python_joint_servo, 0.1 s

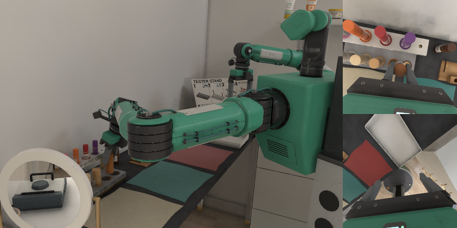R joints 107 37 -86 113 -72 97 -103, 485 -122 266, 0 0 -100, 0 -100 0, 110. L joints 88 100 -93 121 72 -73 53, 438 573 99, 30 17 -94, 49 -87 0, 29. Torso joints 542. Base. Camera -581 1009 567, 79 -55 -26, -56 -83 3
right.servo_j([1.872, 0.653, -1.506, 1.975, -1.250, 1.700, -1.789])
right.gripper.move(0.110)
left.servo_j([1.537, 1.744, -1.615, 2.103, 1.253, -1.280, 0.918])
left.gripper.move(0.029)
torso.move(0.542)
base.move(0.000, 0.000, 0.000)

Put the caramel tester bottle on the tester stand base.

right.servo_j([1.872, 0.652, -1.506, 1.975, -1.251, 1.699, -1.790])
left.servo_j([1.538, 1.771, -1.635, 2.086, 1.252, -1.252, 0.880])
left.gripper.move(0.000)
